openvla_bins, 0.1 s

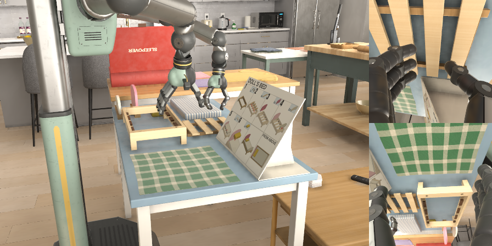R -13 -61 1194, -4 84 54, -96 11 -24, 126, tips 0 -75 145, 23 74 147, 0 74 147, -23 74 147. L 148 -79 1640, -7 99 10, 98 5 18, 41, tips 0 30 145, 23 -29 147, 0 -29 147, -23 -29 147. Base. Camera 534, -3 -95 -31

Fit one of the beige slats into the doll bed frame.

128 128 128 128 128 128 255 128 128 128 128 128 128 128 128 128 128 128 128 136 125 126 135 126 126 84 128 128 128 128 128 128 128 128 128 128 128 128 128 128 128
